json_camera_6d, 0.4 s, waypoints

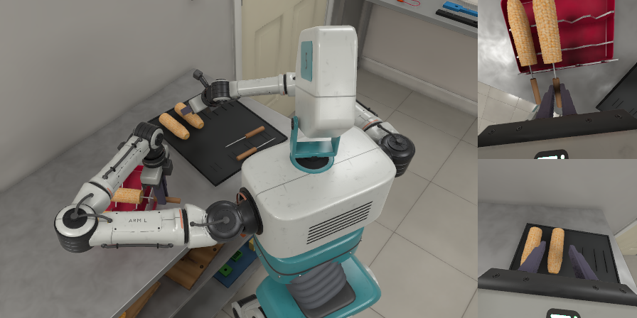R -172 -189 1602, -45 9 89, 75 -49 44, 61. L -228 116 1312, 2 68 73, 12 -73 67, 15. Base. Camera 1134, -2 -68 -73
{"right": {"position": [-0.172, -0.189, 1.602], "rotation": [-0.478, -0.865, -0.151, 0.754, -0.492, 0.435], "gripper": 0.061}, "left": {"position": [-0.228, 0.116, 1.312], "rotation": [-0.993, -0.075, 0.093, 0.118, -0.729, 0.674], "gripper": 0.015}, "base": [0.000, 0.000, 0.000]}

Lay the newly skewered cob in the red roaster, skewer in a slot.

{"right": {"position": [-0.178, -0.174, 1.632], "rotation": [-0.476, -0.868, -0.144, 0.754, -0.487, 0.440], "gripper": 0.061}, "left": {"position": [-0.229, 0.127, 1.324], "rotation": [-0.993, -0.078, 0.091, 0.119, -0.729, 0.674], "gripper": 0.000}, "base": [0.000, 0.000, 0.000]}
